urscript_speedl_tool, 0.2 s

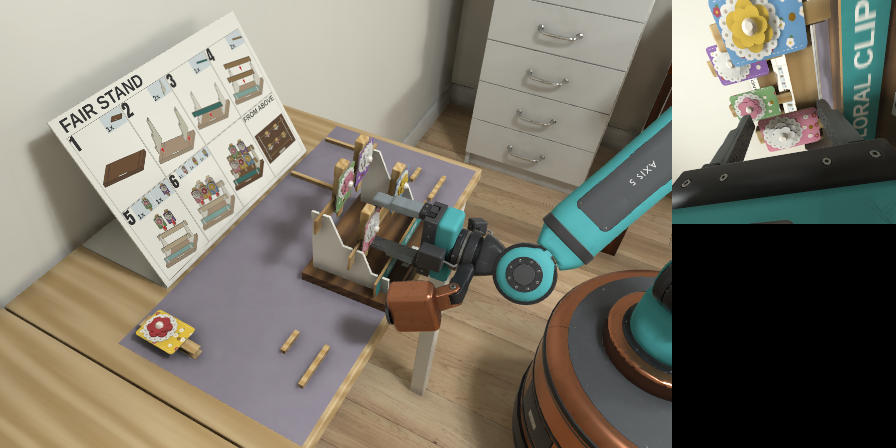R 71 615 652, -89 0 46, -1 100 -1, 79. Base. Camera 720, 0 69 73, 100 0 0

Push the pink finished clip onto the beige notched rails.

speedl(in_tool([-0.002, -0.012, -0.042, 0.00, 0.00, 0.00]), a=5)
rq_move(56)
set_base([0.000, 0.000, 0.00])
